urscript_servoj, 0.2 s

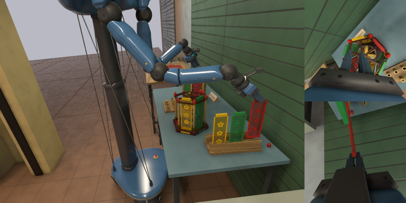R joints -1 33 64 20 -52 154, 784 -149 1069, 70 27 -66, -36 93 0, 9. L joints 32 -6 129 0 -91 116, 423 426 1085, 45 27 -85, -42 -78 -47, 24. Torso joints 835. Base. Camera 579 -1009 1447, -34 84 -42, 94 34 -9
servoj([-0.0115, 0.5770, 1.1138, 0.3414, -0.9046, 2.6799]) # right
rq_move(230) # right
servoj([0.5501, -0.1063, 2.2494, 0.0003, -1.5938, 2.0309]) # left
rq_move(190) # left
set_torso([0.835])
set_base([0.000, 0.000, 0.0000])

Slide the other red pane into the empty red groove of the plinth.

servoj([-0.0100, 0.5625, 1.2314, 0.4131, -1.0029, 2.6036]) # right
rq_move(238) # right
servoj([0.5511, -0.1071, 2.2504, 0.0012, -1.5937, 2.0302]) # left
set_base([0.000, 0.000, -0.0002])
